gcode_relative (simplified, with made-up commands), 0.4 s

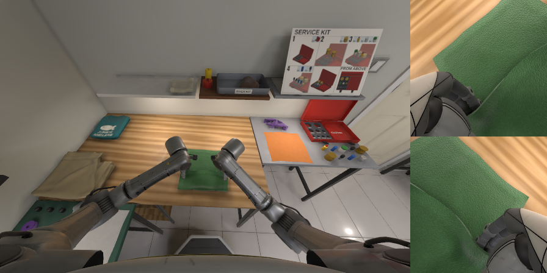R 472 -104 37, -50 -1 -87, 87 2 -50, 31, tips 15 27 135, 25 74 136, 6 74 135, -11 74 132. L 481 110 38, -49 6 -87, -86 10 50, 30, tips 15 -27 134, 25 -74 135, 6 -74 135, -11 -74 131. Base. Head 0 48. Camera 134 0 737, 67 0 -75, 0 -100 0

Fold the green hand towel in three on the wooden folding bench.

T1 G91 G1 X1.0 Y0.2 Z1.7 A0.0 B0.0 C0.0 S30.7
T2 G91 G1 X1.1 Y0.1 Z0.2 A0.0 B0.0 C0.0 S30.1
